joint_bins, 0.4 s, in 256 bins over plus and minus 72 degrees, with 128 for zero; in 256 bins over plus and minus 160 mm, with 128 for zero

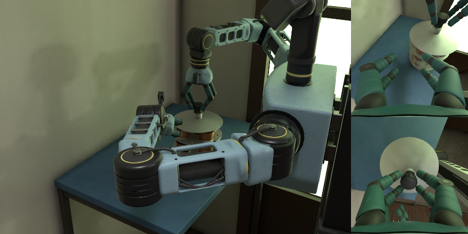R joints 119 61 -103 126 108 -92 -119, 373 -202 251, 1 0 -100, -100 -6 -1, 26, tips 18 -21 131, 19 21 131, -19 21 131, -19 -21 131. L joints 89 44 -95 118 -88 30 -97, 432 -58 220, 16 -80 -57, -98 -20 0, 49, tips 19 33 131, 19 -33 131, -19 -32 131, -19 33 131. Torso joints 693. Base. Camera -12 984 825, 33 -83 -45, -93 -37 0

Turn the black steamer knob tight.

124 128 132 128 127 126 69 61 128 128 128 128 128 128 128 128 128 128 128 128 128 128 128 128 128 128 128 112 128 128 128 128 128 128 128 128 128 128 128 128 128 128 128 128
